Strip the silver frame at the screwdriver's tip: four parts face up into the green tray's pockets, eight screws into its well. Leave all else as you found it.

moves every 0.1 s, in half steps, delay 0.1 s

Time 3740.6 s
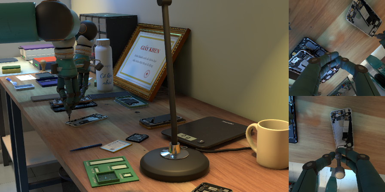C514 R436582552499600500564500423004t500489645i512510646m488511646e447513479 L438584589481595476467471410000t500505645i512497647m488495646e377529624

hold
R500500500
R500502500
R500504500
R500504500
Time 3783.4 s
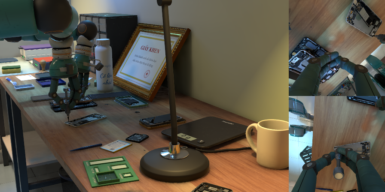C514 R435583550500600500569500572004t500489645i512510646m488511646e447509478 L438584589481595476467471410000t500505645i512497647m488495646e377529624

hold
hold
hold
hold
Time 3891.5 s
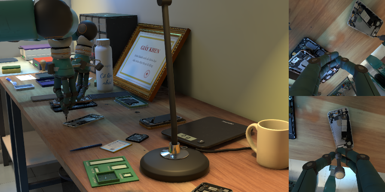C514 R434582550500600500565500424004t500489645i512510646m488511646e447512477 L438584589481595476467471410000t500505645i512497647m488495646e377529624

R500504500
R500506500
hold
hold
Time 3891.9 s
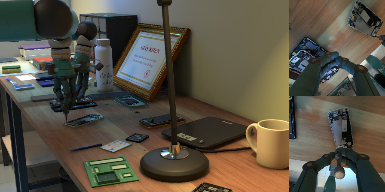C514 R435582550500600500565500424004t500489645i512510646m488511646e447512477 L438584589481595476467471410000t500505645i512497647m488495646e377529624

R500506498500470500500
R498506498500438500500
R498504498498416500500e500498500
R498504498498402500500
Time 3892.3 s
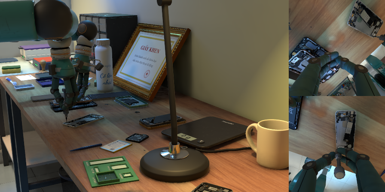C514 R434582550500600500588500453004t500489645i512510646m488511646e447512477 L438584589481595476467471410000t500505645i512497647m488495646e377529624

R500504498500396502500
R499504496500396502500e501500494
R499504496500396500500
R499504496498394500500
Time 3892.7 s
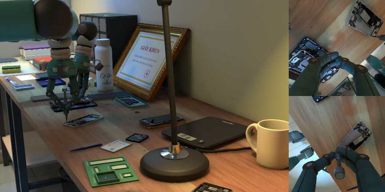C514 R434582549500600500596500527004t500489645i512510646m488511646e447512477 L438584589481595476467471410000t500505645i512497647m488495646e377529624

R500504498498394500500
R500504498500402502500e500498498
R500504498500438502500
R500504498500476500500
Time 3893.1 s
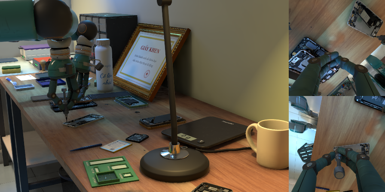C514 R434582549500600500561500579004t500489645i512510646m488511646e447512476 L438584589481595476467471410000t500505645i512497647m488495646e377528624

hold
hold
hold
hold
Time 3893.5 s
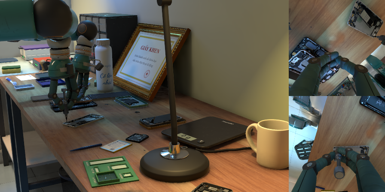C514 R434582549500600500560500580004t500489645i512510646m488511646e447512476 L438584589481595476467471410000t500505645i512497647m488495646e377529624

R500500500
R500496498
R500496498
hold
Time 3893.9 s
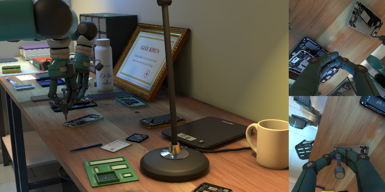C514 R434582549500600500560500580004t500489645i512510646m488511646e447511476 L438584589481595476467471410000t500505645i512497647m488495646e377529624

hold
R502502500
R502504500
R500504500
R500504500
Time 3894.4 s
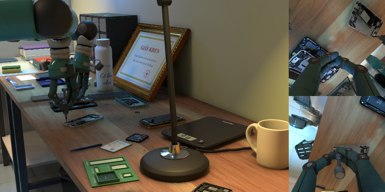C514 R434582548500600500560500580004t500489645i512510646m488511646e447512476 L438584589481595476467471410000t500505645i512497647m488495646e377529624

hold
R500504500
hold
hold
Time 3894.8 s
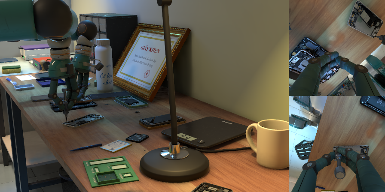C514 R434582549500600500560500580004t500489644i512510646m488511646e447512476 L438584589481595476467471410000t500505645i512497647m488495646e377529624

hold
hold
R500500500
R500496500
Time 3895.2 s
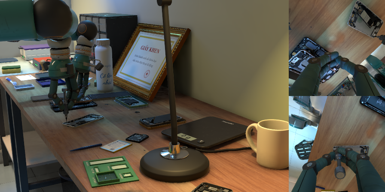C514 R434582549500600500560500580004t500489645i512510646m488511646e447512476 L438584589481595476467471410000t500505645i512497647m488495646e377529624

R500496500
hold
R498500500
R498502500
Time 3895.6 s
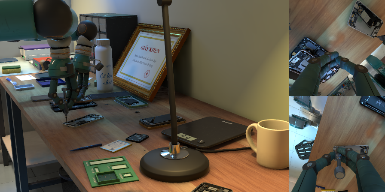C514 R434582549500600500560500580004t500489645i512510646m488511646e447511476 L438584589481595476467471410000t500505645i512497647m488495646e377529624

R500504500
R500504500
R500504500
R500506500
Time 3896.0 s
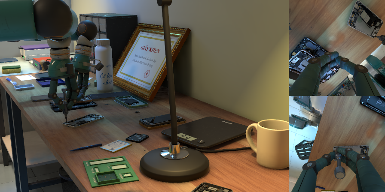C514 R434582549500600500560500580004t500489645i512510646m488511646e447512476 L438584589481595476467471410000t500505645i512497647m488495646e377529624

hold
hold
hold
hold
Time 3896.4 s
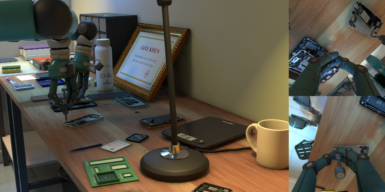C514 R434582549500600500560500580004t500489644i512510646m488511646e447512476 L438584589481595476467471410000t500505645i512497647m488495646e377529624

hold
hold
hold
hold
